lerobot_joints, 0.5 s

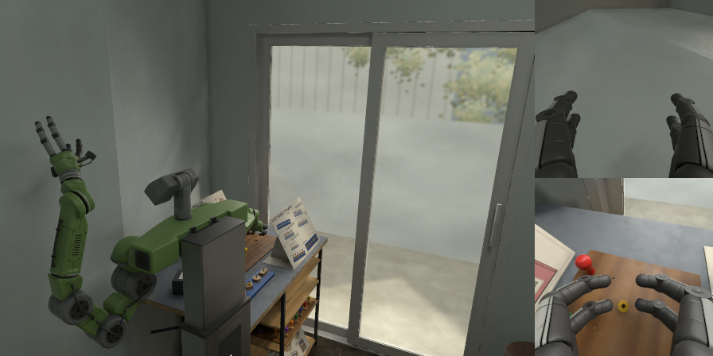R joints 74 58 21 10 19 -51 95, 323 -959 55, 27 -66 -70, -93 -38 0, 30, tips 18 -23 131, 18 23 130, -18 22 131, -18 -23 130. L joints 85 45 87 65 -100 51 -135, 262 283 852, 66 -31 68, 26 -76 -60, 126, tips 18 74 147, 18 -74 147, -18 -74 147, -18 74 147. Torso joints 573. Base. Camera -952 1047 1099, 50 -82 -28, -85 -52 2
{"right_j1.pos": 73.7, "right_j2.pos": 58.0, "right_j3.pos": 20.8, "right_j4.pos": 10.3, "right_j5.pos": 19.4, "right_j6.pos": -50.6, "right_j7.pos": 94.9, "right_grip.pos": 24, "right_thumb_x.pos": 18.4, "right_thumb_y.pos": -23.0, "right_thumb_z.pos": 131.0, "right_index_x.pos": 18.4, "right_index_y.pos": 22.6, "right_index_z.pos": 130.4, "right_middle_x.pos": -18.4, "right_middle_y.pos": 22.3, "right_middle_z.pos": 130.9, "right_ring_x.pos": -18.4, "right_ring_y.pos": -22.8, "right_ring_z.pos": 130.5, "left_j1.pos": 85.0, "left_j2.pos": 45.4, "left_j3.pos": 86.5, "left_j4.pos": 65.0, "left_j5.pos": -99.7, "left_j6.pos": 50.7, "left_j7.pos": -134.9, "left_grip.pos": 100, "left_thumb_x.pos": 18.4, "left_thumb_y.pos": 74.0, "left_thumb_z.pos": 146.6, "left_index_x.pos": 18.4, "left_index_y.pos": -73.9, "left_index_z.pos": 146.6, "left_middle_x.pos": -18.4, "left_middle_y.pos": -73.9, "left_middle_z.pos": 146.6, "left_ring_x.pos": -18.4, "left_ring_y.pos": 74.0, "left_ring_z.pos": 146.6, "t1.pos": 572.6, "forward.pos": 0.0, "left.pos": 0.0, "turn_left.pos": 0.0}

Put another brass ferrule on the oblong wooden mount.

{"right_j1.pos": 73.6, "right_j2.pos": 60.9, "right_j3.pos": 12.0, "right_j4.pos": 11.8, "right_j5.pos": 19.1, "right_j6.pos": -44.7, "right_j7.pos": 91.6, "right_grip.pos": 23, "right_thumb_x.pos": 18.4, "right_thumb_y.pos": -23.0, "right_thumb_z.pos": 131.0, "right_index_x.pos": 18.4, "right_index_y.pos": 22.7, "right_index_z.pos": 130.3, "right_middle_x.pos": -18.4, "right_middle_y.pos": 22.7, "right_middle_z.pos": 130.3, "right_ring_x.pos": -18.4, "right_ring_y.pos": -23.0, "right_ring_z.pos": 130.6, "left_j1.pos": 84.9, "left_j2.pos": 46.0, "left_j3.pos": 86.4, "left_j4.pos": 64.4, "left_j5.pos": -99.7, "left_j6.pos": 50.8, "left_j7.pos": -134.9, "left_grip.pos": 100, "left_thumb_x.pos": 18.4, "left_thumb_y.pos": 74.0, "left_thumb_z.pos": 146.6, "left_index_x.pos": 18.4, "left_index_y.pos": -74.1, "left_index_z.pos": 146.5, "left_middle_x.pos": -18.4, "left_middle_y.pos": -74.1, "left_middle_z.pos": 146.5, "left_ring_x.pos": -18.4, "left_ring_y.pos": 74.1, "left_ring_z.pos": 146.5, "t1.pos": 569.9, "forward.pos": 0.0, "left.pos": 0.0, "turn_left.pos": 0.0}
